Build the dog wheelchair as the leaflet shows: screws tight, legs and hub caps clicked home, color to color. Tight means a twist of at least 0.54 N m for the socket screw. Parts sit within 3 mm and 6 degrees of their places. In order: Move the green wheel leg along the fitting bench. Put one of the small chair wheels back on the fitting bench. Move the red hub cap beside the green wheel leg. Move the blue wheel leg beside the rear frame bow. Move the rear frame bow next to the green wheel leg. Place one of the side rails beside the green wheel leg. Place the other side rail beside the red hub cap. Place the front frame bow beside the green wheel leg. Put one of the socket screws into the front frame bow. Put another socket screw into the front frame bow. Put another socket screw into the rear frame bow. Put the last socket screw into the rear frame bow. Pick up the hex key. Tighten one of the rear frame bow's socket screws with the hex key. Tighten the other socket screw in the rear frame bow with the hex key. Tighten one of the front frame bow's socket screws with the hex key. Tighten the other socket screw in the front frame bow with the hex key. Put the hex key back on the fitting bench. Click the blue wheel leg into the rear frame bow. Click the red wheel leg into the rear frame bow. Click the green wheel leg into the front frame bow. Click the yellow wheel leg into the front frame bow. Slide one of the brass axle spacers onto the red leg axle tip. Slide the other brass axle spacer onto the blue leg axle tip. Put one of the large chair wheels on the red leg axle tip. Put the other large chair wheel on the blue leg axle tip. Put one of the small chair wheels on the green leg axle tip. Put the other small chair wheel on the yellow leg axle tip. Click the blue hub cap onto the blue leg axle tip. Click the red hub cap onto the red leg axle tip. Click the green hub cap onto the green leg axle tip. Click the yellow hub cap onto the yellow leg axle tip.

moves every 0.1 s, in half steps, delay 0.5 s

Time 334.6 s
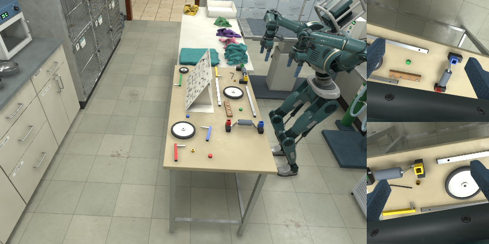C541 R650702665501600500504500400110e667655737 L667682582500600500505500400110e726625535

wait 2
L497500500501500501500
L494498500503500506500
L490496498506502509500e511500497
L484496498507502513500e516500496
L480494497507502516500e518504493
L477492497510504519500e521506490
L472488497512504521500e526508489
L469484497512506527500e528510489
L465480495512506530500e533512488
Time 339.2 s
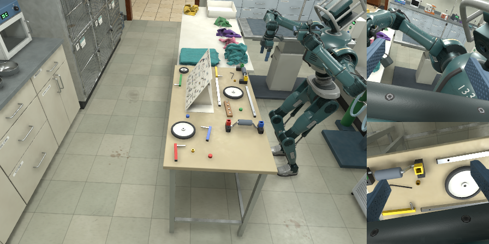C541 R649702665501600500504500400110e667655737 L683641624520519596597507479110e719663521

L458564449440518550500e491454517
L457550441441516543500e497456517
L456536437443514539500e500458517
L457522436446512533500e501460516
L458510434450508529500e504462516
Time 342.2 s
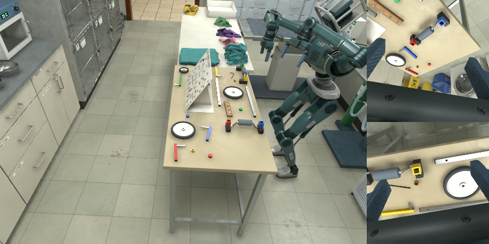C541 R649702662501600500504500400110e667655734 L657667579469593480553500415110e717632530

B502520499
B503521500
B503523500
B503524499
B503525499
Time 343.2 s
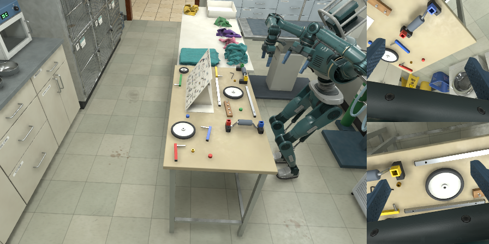C541 R648702643501600500503500400110e666655714 L655667560469593480553500415110e715632509

B504533499
B504534499
B504536499
B504536499
B505537499
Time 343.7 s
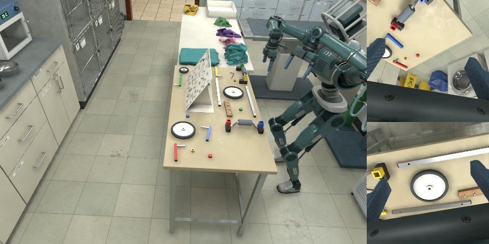C541 R646702628501600500503500400110e665655698 L653667544468593480553500415110e713632493

B505538499
B505539499
B505539499
B505539498
B505540498
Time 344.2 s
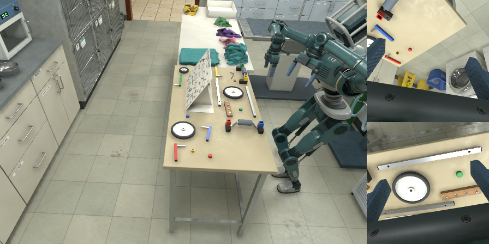C541 R644702607501600500502500400110e663655678 L651667523468593480552500415110e711632474

B505541499
B505541499
B505541499
B505541499
B505541499
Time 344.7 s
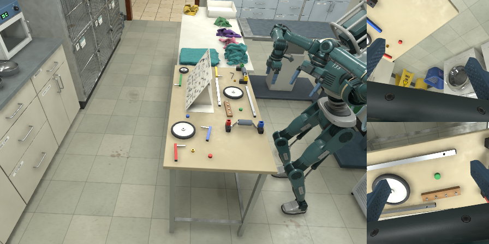C541 R642702586501600500502500400110e661655658 L648667503468593481552500414110e708632453

B505541498
B506541498
B506540499
B505540499
B504540499
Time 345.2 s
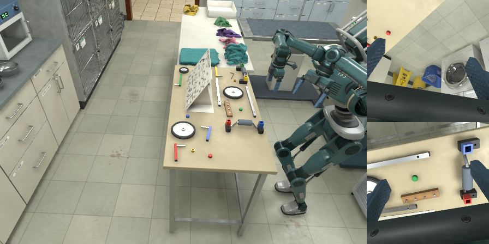C541 R640702564501600500501500400110e659655635 L646667480468593481552500414110e705632430

B505540499
B505539499
B505539499
B505538499
B505537499
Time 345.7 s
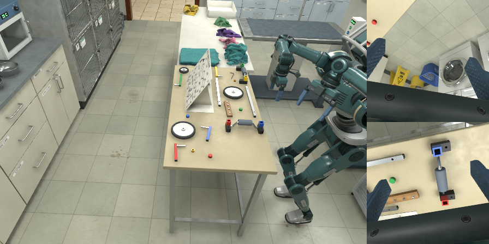C541 R638702545501600500501500400110e657655614 L643667461468593481551500414110e702632409

B504536499
B504535499
B504534499
B505533499
B504532499
